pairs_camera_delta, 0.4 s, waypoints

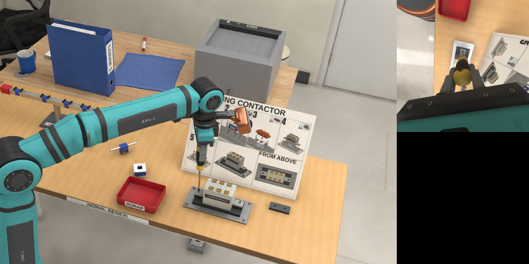R 11 67 1536, -5 78 63, -12 -63 77, 31. Camera 1230, 6 -78 -63

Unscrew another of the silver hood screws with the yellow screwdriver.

position x=+0 y=+0 z=+0 rotation rx=+3.7 ry=-48.6 rz=-38.7 grip=-9
